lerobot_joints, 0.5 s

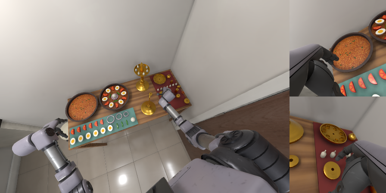R joints -1 12 79 -16 -52 64, 462 -422 886, 10 9 -99, 63 -78 -1, 53, tips 15 0 124, 25 93 126, 5 43 74, -11 40 66, -27 38 59. L joints 23 17 89 22 -79 -6, 584 361 1063, -7 -3 -100, -99 11 6, 96, tips 15 12 123, 26 -105 124, 5 -106 125, -16 -106 122, -40 -102 103. Torso joints 653. Base. Camera 210 -35 1744, 35 -24 -90, -57 -82 0
{"right_j1.pos": -0.9, "right_j2.pos": 12.1, "right_j3.pos": 79.4, "right_j4.pos": -16.2, "right_j5.pos": -51.6, "right_j6.pos": 63.7, "right_grip.pos": 56, "right_thumb_x.pos": 15.1, "right_thumb_y.pos": -0.3, "right_thumb_z.pos": 124.2, "right_index_x.pos": 24.7, "right_index_y.pos": 92.8, "right_index_z.pos": 126.0, "right_middle_x.pos": 5.0, "right_middle_y.pos": 43.3, "right_middle_z.pos": 74.2, "right_ring_x.pos": -11.3, "right_ring_y.pos": 39.8, "right_ring_z.pos": 65.6, "right_little_x.pos": -27.1, "right_little_y.pos": 37.7, "right_little_z.pos": 59.4, "left_j1.pos": 22.8, "left_j2.pos": 16.6, "left_j3.pos": 88.7, "left_j4.pos": 22.1, "left_j5.pos": -78.7, "left_j6.pos": -5.6, "left_grip.pos": 100, "left_thumb_x.pos": 15.0, "left_thumb_y.pos": 12.0, "left_thumb_z.pos": 123.1, "left_index_x.pos": 25.9, "left_index_y.pos": -105.4, "left_index_z.pos": 124.4, "left_middle_x.pos": 5.0, "left_middle_y.pos": -106.2, "left_middle_z.pos": 125.3, "left_ring_x.pos": -16.1, "left_ring_y.pos": -106.3, "left_ring_z.pos": 121.7, "left_little_x.pos": -39.7, "left_little_y.pos": -102.0, "left_little_z.pos": 103.2, "t1.pos": 653.2, "forward.pos": 0.0, "left.pos": 0.0, "turn_left.pos": 0.0}

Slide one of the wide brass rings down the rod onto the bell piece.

{"right_j1.pos": 2.8, "right_j2.pos": 13.7, "right_j3.pos": 73.1, "right_j4.pos": -20.2, "right_j5.pos": -55.4, "right_j6.pos": 74.8, "right_grip.pos": 55, "right_thumb_x.pos": 15.5, "right_thumb_y.pos": 0.5, "right_thumb_z.pos": 124.2, "right_index_x.pos": 24.7, "right_index_y.pos": 92.0, "right_index_z.pos": 125.2, "right_middle_x.pos": 5.0, "right_middle_y.pos": 43.2, "right_middle_z.pos": 73.8, "right_ring_x.pos": -11.5, "right_ring_y.pos": 40.0, "right_ring_z.pos": 65.3, "right_little_x.pos": -27.2, "right_little_y.pos": 38.0, "right_little_z.pos": 59.0, "left_j1.pos": 22.8, "left_j2.pos": 16.6, "left_j3.pos": 88.7, "left_j4.pos": 22.1, "left_j5.pos": -78.7, "left_j6.pos": -5.6, "left_grip.pos": 100, "left_thumb_x.pos": 15.0, "left_thumb_y.pos": 11.9, "left_thumb_z.pos": 123.1, "left_index_x.pos": 25.9, "left_index_y.pos": -105.4, "left_index_z.pos": 124.4, "left_middle_x.pos": 5.0, "left_middle_y.pos": -106.2, "left_middle_z.pos": 125.3, "left_ring_x.pos": -16.1, "left_ring_y.pos": -106.3, "left_ring_z.pos": 121.7, "left_little_x.pos": -39.7, "left_little_y.pos": -102.0, "left_little_z.pos": 103.2, "t1.pos": 653.2, "forward.pos": 0.2, "left.pos": -0.3, "turn_left.pos": 0.0}
